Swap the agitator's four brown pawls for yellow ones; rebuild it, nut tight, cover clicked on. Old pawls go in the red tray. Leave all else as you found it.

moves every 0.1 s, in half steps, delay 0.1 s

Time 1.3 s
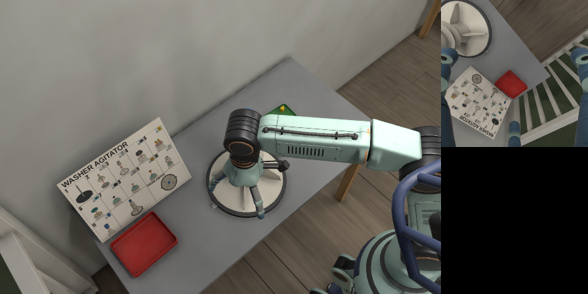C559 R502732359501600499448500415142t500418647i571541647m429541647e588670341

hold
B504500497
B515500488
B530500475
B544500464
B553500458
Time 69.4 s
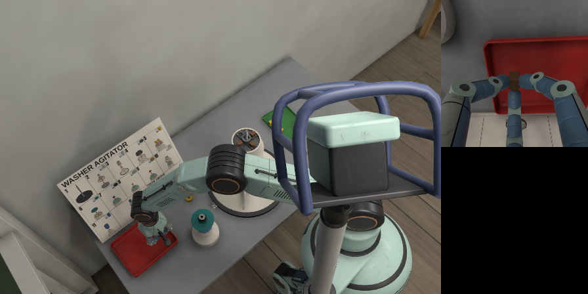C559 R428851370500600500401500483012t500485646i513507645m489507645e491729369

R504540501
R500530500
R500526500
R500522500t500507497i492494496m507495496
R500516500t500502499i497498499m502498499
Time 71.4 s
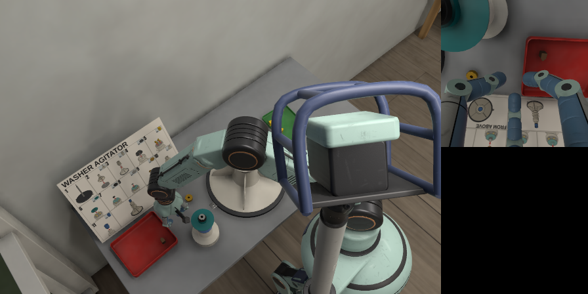C559 R447823386499600500404499471025t500479647i518510647m482510646e508701376

R572410557500486498500
R572410557500486498500
R572408557501486496500
R570410554501488496500
R568410554500488498500
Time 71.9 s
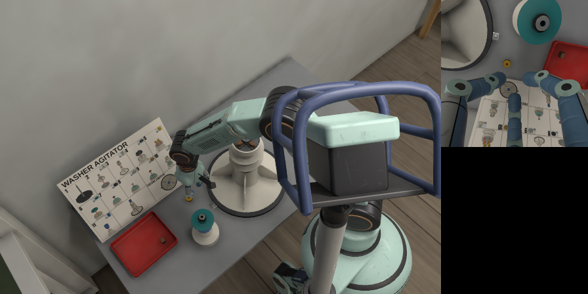C559 R465800399499600500408499460025t500479647i518510647m482510646e530682380

R570408556500486498500
R570410556501486496500
R570410556501486496500
R571410559500486498500
R577422562500488498500
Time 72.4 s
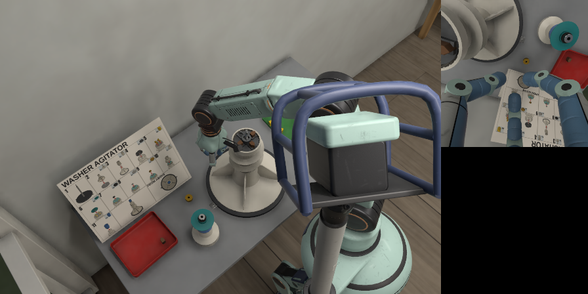C559 R484775414499600500414499448025t500479647i518510647m482510646e553671377

R584436565500486498500
R591456573500486498500
R592482573501486496500
R586516568501488496500
R566548553500490498500
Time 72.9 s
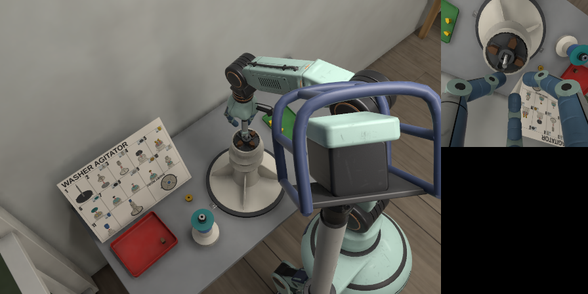C559 R508767432499600500421499438025t500479647i518510647m482510646e564667375

R540574533
R517584516
R505574505
R502558502t500501500i499499500
R500534500m501499500
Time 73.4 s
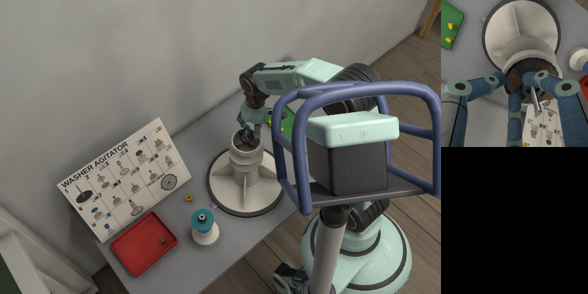C559 R513786437500600499423499436025t500479647i518510647m482510646e558671383

R500512500t500506500i495497500m504498500
hold
Rt500505500i496498500m504497500
Rt500503499i497498499m503498499
Rt500506497i492496496m507496496
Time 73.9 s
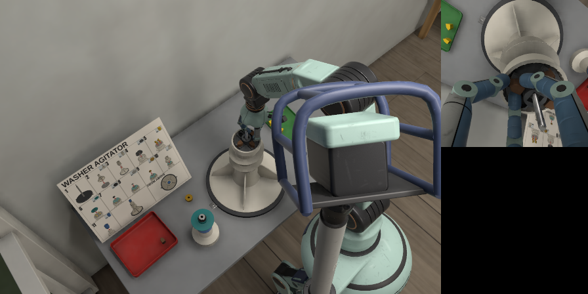C559 R513788437500600500423500436016t500485647i514508647m486508647e557671384

Rt500509495i488493493m512493493
Rm511494494
Rt500509496i488493493m512494494
Ri487493493
hold
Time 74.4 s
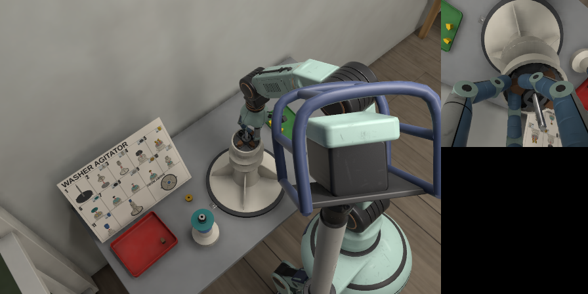C559 R513788437500600500423500436012t500487646i512507646m487507646e557671384

hold
R500478500
R500452500
R500428498
R495410497
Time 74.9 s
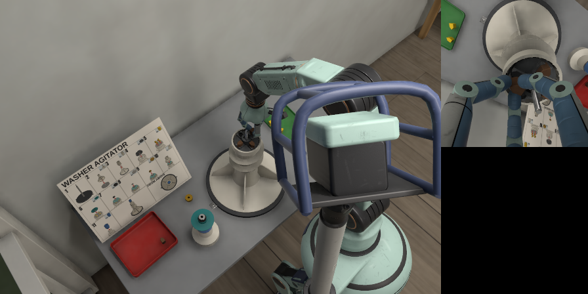C559 R513778437500600500423500436012t500487646i512506646m487507646e561669379

R475408484
R450420467
R425462451
R408504441
R405536440
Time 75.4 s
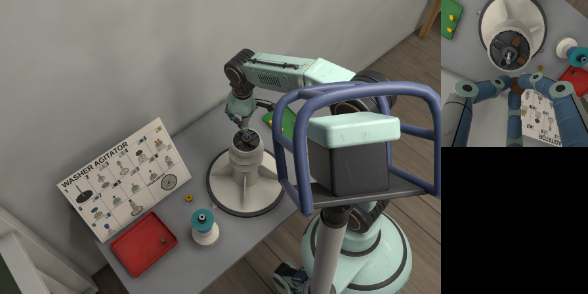C559 R498763427500600500423500436012t500487646i512506646m487507646e561668375

R408552441
R414564444
R419574450
R420582452
R424582453
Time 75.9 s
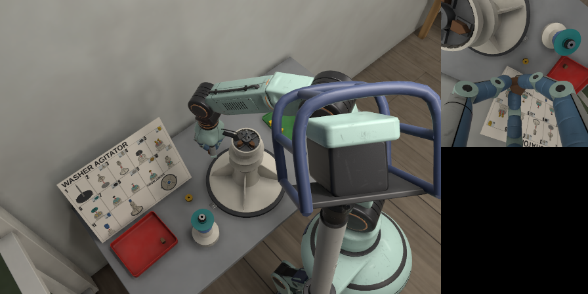C559 R475781412501600500423501436012t500487646i512506646m487507646e543675380

R424582453
R424582453
R424582455i487495493m512494493
R424582455
R424584453
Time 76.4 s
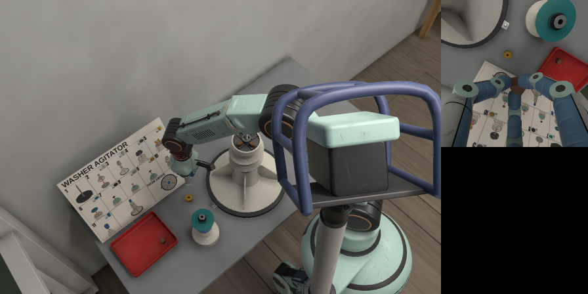C559 R452805398501600500423501436012t500487646i512507646m487507645e522688381

R424582453
R424582453
R424582453
R424584453
R426582455
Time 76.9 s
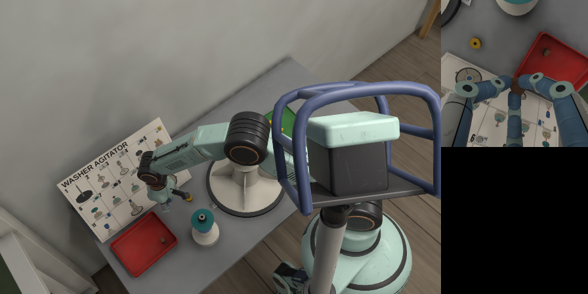C559 R433825387501600500423501436012t500487646i512507646m487507645e502709376

R433578459
R444572465
R464562478
R485548493i487494493m513495494
R496528499
